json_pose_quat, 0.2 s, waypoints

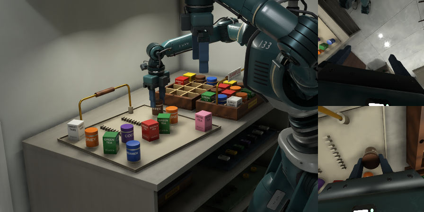R 399 -493 61, 0 0 -100, -69 -72 0, 44. L 334 269 437, 0 0 -100, 0 100 0, 110. Base. Camera 505 1489 776, -5 -94 -35, -100 7 -3
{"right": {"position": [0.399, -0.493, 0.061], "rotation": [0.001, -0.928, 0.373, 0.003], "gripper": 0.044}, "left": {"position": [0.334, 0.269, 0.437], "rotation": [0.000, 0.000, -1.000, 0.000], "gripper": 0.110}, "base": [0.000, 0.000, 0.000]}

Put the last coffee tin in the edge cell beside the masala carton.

{"right": {"position": [0.399, -0.493, 0.096], "rotation": [0.002, -0.928, 0.373, 0.002], "gripper": 0.034}, "left": {"position": [0.335, 0.269, 0.436]}, "base": [-0.001, 0.000, 0.000]}
